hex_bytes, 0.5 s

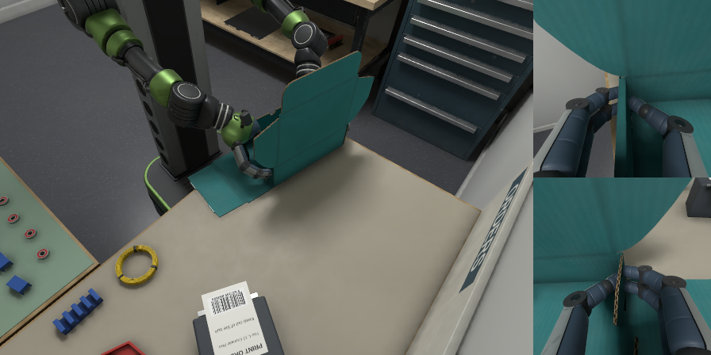R 17 588 487, 59 48 -65, -75 3 -66, 0, tips 0 -6 143, 12 9 141, -12 7 141. L 196 582 625, 60 50 -62, -79 24 -57, 4, tips 0 15 141, 12 -8 147, -12 -3 146. Base. Camera 1447, 1 78 62, 100 -2 0

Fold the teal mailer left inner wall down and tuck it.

7D5805811800800800FFF8008008008008008008008008007498398417F66D479CFFF800800800800800800800800800800804803
